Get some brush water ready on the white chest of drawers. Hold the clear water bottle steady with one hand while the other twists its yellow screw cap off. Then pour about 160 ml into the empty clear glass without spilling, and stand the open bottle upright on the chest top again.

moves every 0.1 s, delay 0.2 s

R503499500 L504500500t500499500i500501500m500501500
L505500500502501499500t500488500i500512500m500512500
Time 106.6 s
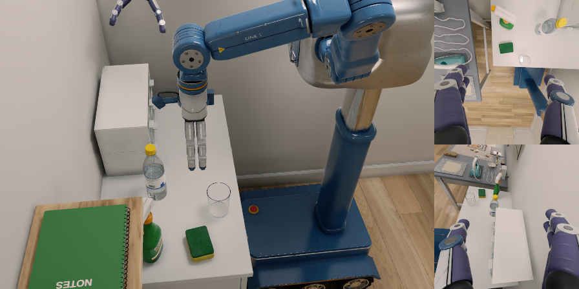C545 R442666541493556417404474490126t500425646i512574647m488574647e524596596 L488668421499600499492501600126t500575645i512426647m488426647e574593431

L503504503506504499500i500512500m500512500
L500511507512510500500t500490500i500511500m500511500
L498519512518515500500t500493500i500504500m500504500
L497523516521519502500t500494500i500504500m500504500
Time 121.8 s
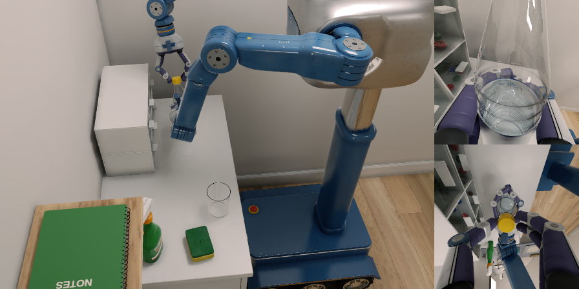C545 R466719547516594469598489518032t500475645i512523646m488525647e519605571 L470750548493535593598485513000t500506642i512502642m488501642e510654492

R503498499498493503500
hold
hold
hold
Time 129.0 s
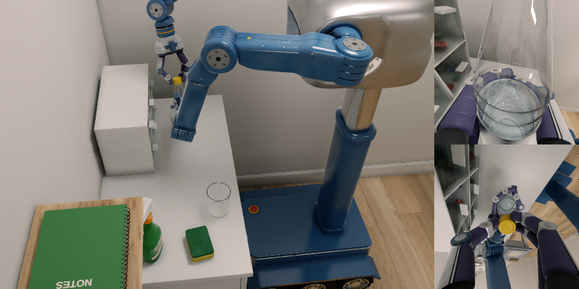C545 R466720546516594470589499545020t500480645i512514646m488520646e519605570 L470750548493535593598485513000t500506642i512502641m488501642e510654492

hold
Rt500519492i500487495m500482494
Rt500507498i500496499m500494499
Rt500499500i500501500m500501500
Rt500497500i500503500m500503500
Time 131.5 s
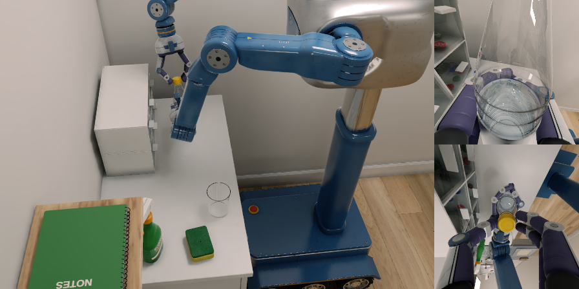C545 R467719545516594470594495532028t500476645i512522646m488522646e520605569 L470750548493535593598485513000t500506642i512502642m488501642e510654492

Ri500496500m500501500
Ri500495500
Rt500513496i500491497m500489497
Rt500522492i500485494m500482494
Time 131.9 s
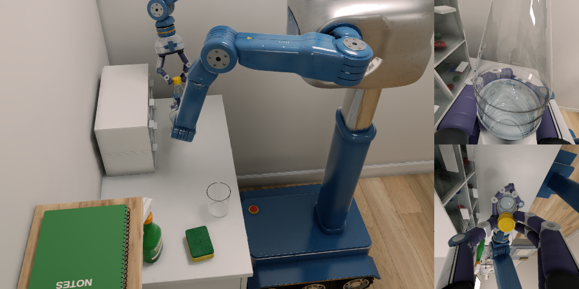C545 R467719545516594470594494533027t500475645i512519647m488521647e520605569 L470750549493535593598485513000t500506642i512502642m488501642e510654492

Rt500517494i500488495m500486495
Rt500520492i500485494m500484494
Rt500523490i500483493m500481493
Rt500525489i500481492m500480492
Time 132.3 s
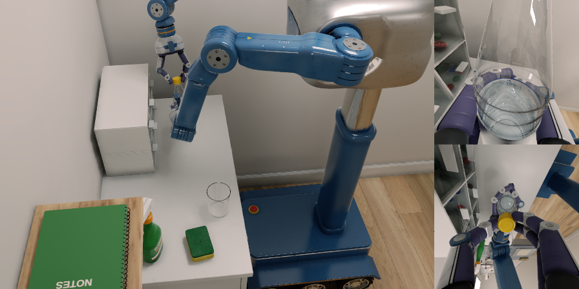C545 R467719545516594470594494532022t500478645i512516646m488518646e520605569 L470750548493535593598485513000t500506642i512502642m488501642e510654492

hold
hold
R502499499499494502500t500529485i500477489m500476489
R502499499498489503500t500532482i500475487m500473487
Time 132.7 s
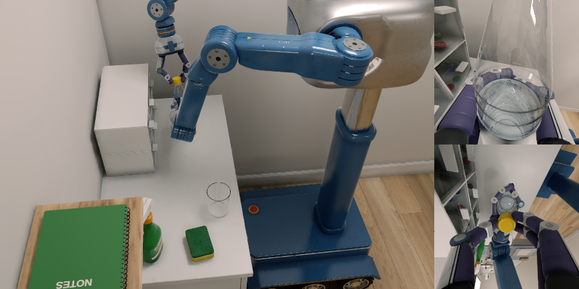C545 R467719545516594470594494532021t500479645i512516646m488518646e520605569 L470750548493535593598485513000t500506642i512502642m488501642e510654492

Rt500534481i500473486m500472486
R503498499499497501500
Rt500533482
hold
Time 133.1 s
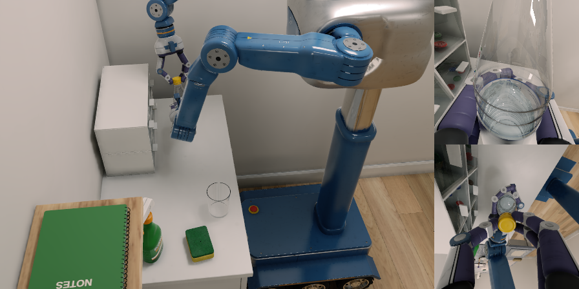C545 R466719545517594470591497541021t500479644i512516646m488518646e519606569 L470750548492535593598485513000t500506642i512502642m488501642e510654492

R503498500500498501500
R503498499498492503500
R503498499497485505500
R502498499496481507500
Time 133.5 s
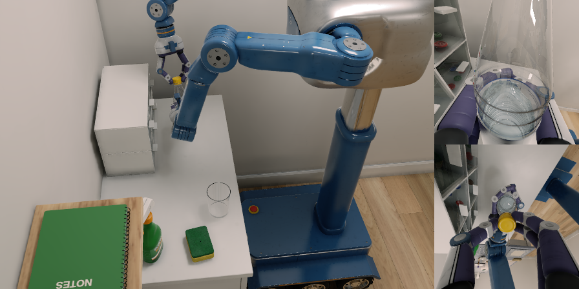C545 R467719545517594470591497541021t500479644i512516646m488518646e519605569 L470750548492535593598486514000t500506642i512502642m488501642e510653492

R502498499497481507500
R503498499498488504500
hold
hold
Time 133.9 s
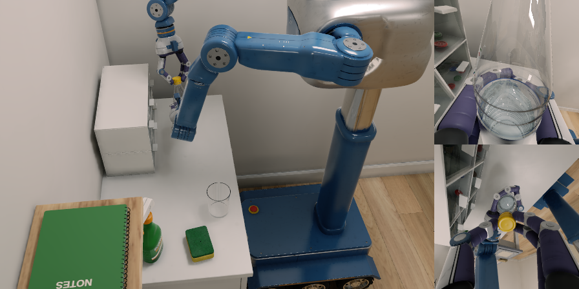C545 R466719545516594470579506561021t500479644i512517646m488517645e519605569 L470750548492535593598486514000t500506642i512502642m488501642e510653492

hold
R502498500498492503500
R503498499497486505500
R503498499497483506500m500474488
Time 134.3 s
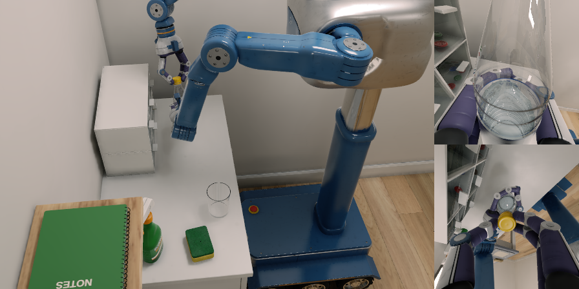C545 R467719545516594470577507563021t500479644i512518646m488517645e519605569 L470750548492536593598486514000t500506642i512502642m488501642e510653492

R503498499497484505500
R502498499498489504500i500468485m500478490
hold
R502498500499498501500
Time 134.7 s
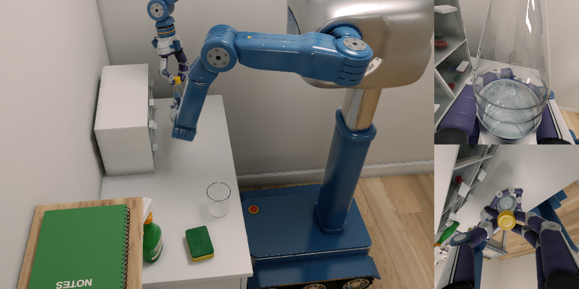C545 R467719545516594470563513577020t500480644i512519646m488513645e520605569 L470750548492536593598485514000t500506642i512502642m488501642e510653492

hold
hold
R502498499t500526488i500474489m500485493 Li500517491m500517491
Rt500509497i500491497m500495498
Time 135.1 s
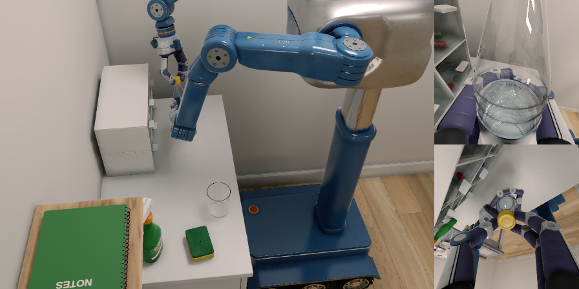C545 R467719545516594470560515579020t500480644i512520646m488513645e520605569 L470750548492536593598485514000t500506642i512502642m488501642e510653492

Rt500499500i500501500m500501500
Rt500497500i500503500m500503500
Rt500495500i500504500m500504500
Rt500493501i500506500m500511501
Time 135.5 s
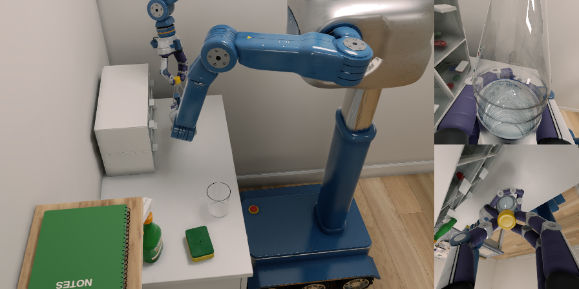C545 R467719545516594470559515579022t500479644i512521647m488515645e520605569 L470751549493536593598485514000t500506642i512502642m488501642e510653492

Rt500495501i500504500m500512501
Rt500498501m500512501
Rm500504501
hold
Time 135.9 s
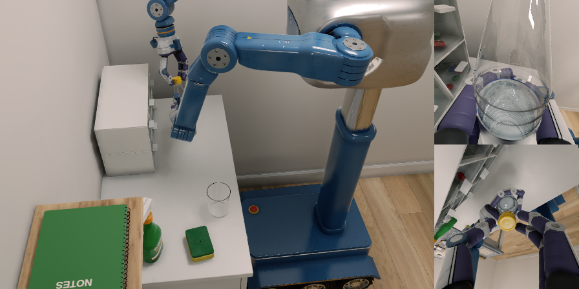C545 R466719545516594470559515579036t500472645i512527647m488524646e520605569 L470750549493535593598485513000t500506642i512502642m488501642e510654492

R503499499500502499500m500498500
R502499500502513495500
R501499501504525492500
R501500501505531490500
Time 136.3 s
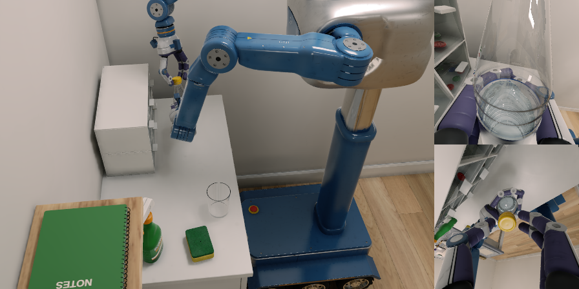C545 R466719545516594470560515579039t500472646i512527647m488528647e520605569 L470750548493535593598485513000t500506642i512502642m488501642e510654492

R502500501504531489500
R502499500504532489500
R502498500505530490500
R503498500503519494500
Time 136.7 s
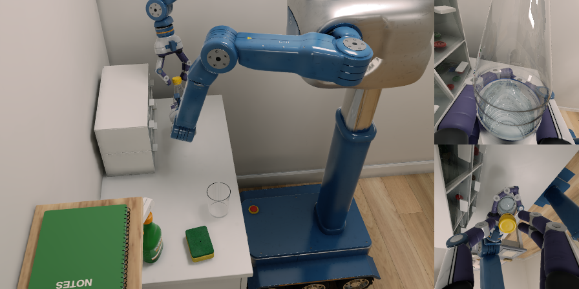C545 R466720546517594469588500548038t500472646i512527647m488528647e518606570 L470750548493535593598485513000t500506642i512502642m488501642e510654492

hold
hold
R504499498500500500500t500505500i500494500m500495500
R505499498
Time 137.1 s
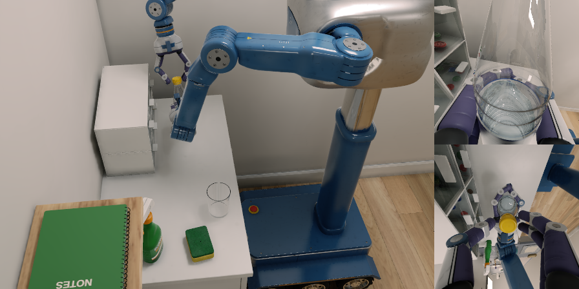C545 R466719546517593468597489521038t500472646i512527647m488528647e518606571 L470750548493535593598485513000t500506642i512502642m488501642e510654492

Rt500505500i500494500m500495500
Rt500505500i500494500m500495500
Rt500505500i500494500m500495500
Rt500500499i500494500m500495500
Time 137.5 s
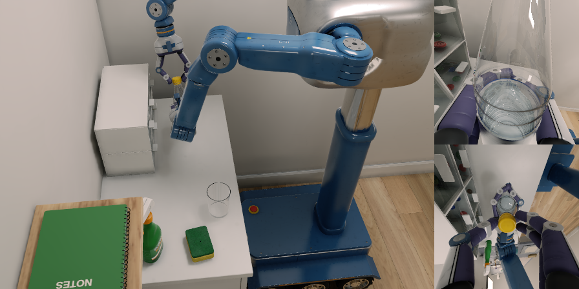C545 R466719546517593469597489520029t500477646i512522647m488523647e519606571 L470750548493535593598485513000t500506642i512502642m488501642e510654492

Rt500507497i500495498m500495498
Rt500522490i500485493m500484494
Rt500535482i500476488m500475489
Rt500537479i500473487m500472487
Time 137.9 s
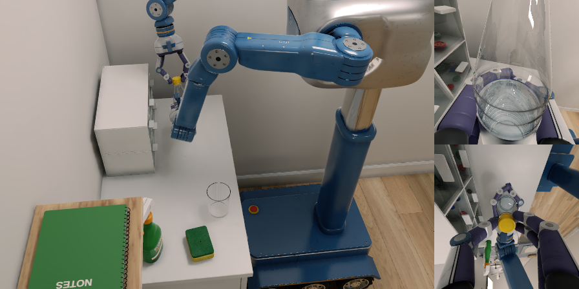C545 R466719546517593469597489520024t500477645i512518647m488520647e519606571 L470750549493535593598485513000t500506642i512502642m488501642e510654492

hold
R503498499499497501500m500471486
R503498499499494502500t500535480
R503498499499494502500
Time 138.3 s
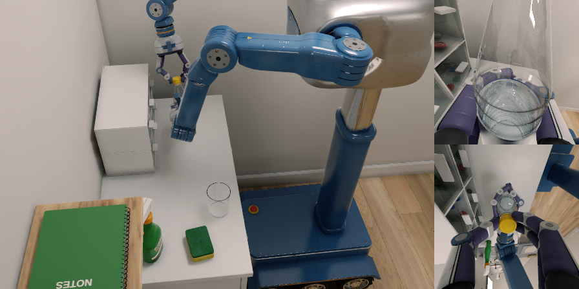C545 R466720546517593469597489521020t500481644i512516646m488520646e519606570 L470750549493535593598486513000t500506642i512502642m488501642e510654492

R503498499498493503500
R503498499498491503500
R503498500498490503500
R503498500499493503500
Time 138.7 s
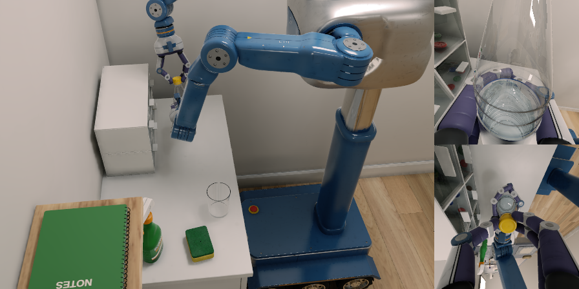C545 R466720546517593469595492529020t500481644i512516646m488520646e519606570 L470750548492535593598486513000t500506642i512502642m488501642e510654492

hold
R503498499
hold
R503498499499497501500
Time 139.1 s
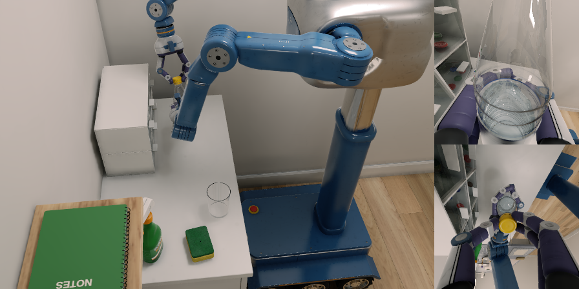C545 R466720546517594469593495537020t500481644i512516646m488520646e519606570 L470750548491536593598486514000t500506642i512502642m488501642e510653492

R503498499498491503500
R502498499497485505500
R503498499496481506500
R503498499496482506500i500478489m500469485
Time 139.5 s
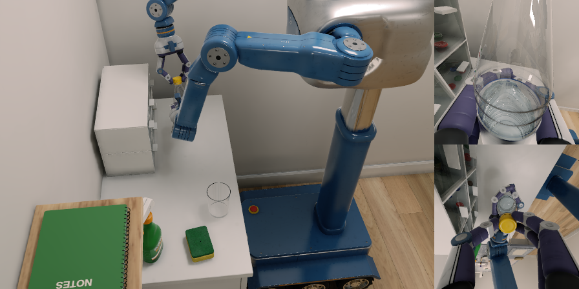C545 R466720546517594469592496538020t500481644i512516646m488520646e519606570 L470750548491536593598486514000t500506642i512502642m488501642e510653492

R503498499497488504500i500482491
hold
hold
Rt500527487i500487494m500475490
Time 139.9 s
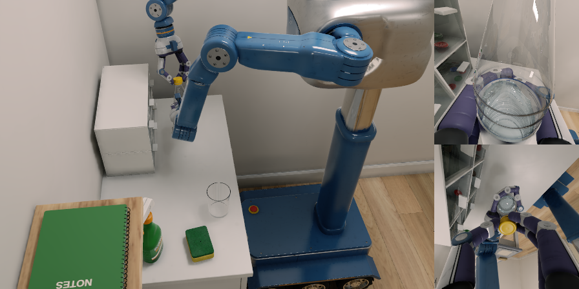C545 R466720546517593469580505559017t500482644i512511644m488521646e518606570 L470750548491535593598487514000t500506642i512502642m488501642e510653492

Rt500510496i500495498m500491497
Rt500499500i500501500m500501500
Rt500497500i500503500m500503500
R503498499500499501500t500495500i500505500m500504500
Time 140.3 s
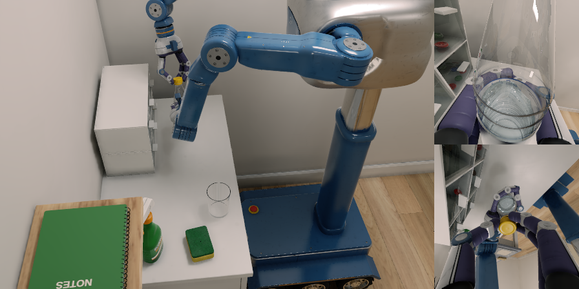C545 R466720546518593468580505559018t500481644i512511644m488521647e518606570 L470750548491535593598487515000t500506642i512502642m488501642e510653492

Rt500492500i500514501m500507500
Rt500492501i500516502m500503500 Lt500473482i500517490
Rt500496501i500513502
Ri500505501
